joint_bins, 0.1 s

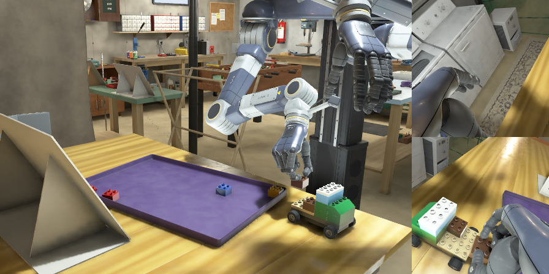R joints -21 37 -68 98 0 -86 86, 293 220 1056, -7 33 -94, 97 23 1, 10, tips 17 29 107, 18 64 108, 6 44 64, -10 43 57, -22 42 52. L joints 82 97 -64 116 69 -108 96, 406 402 1299, 15 -7 -99, -39 -92 1, 96, tips 15 12 123, 21 -106 124, 4 -106 125, -13 -107 122, -28 -104 102. Torso joints 751. Base. Camera 1008 854 1426, -54 -80 -27, -83 56 1

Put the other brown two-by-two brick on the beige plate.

115 135 132 117 128 127 138 0 128 129 128 128 128 128 128 128 128 128 128 128 128 128 128 128 128 128 128 128 128 128 255 128 128 128 128 128 128 128 128 128 128 128 128 128 128 128 128 128 128 128
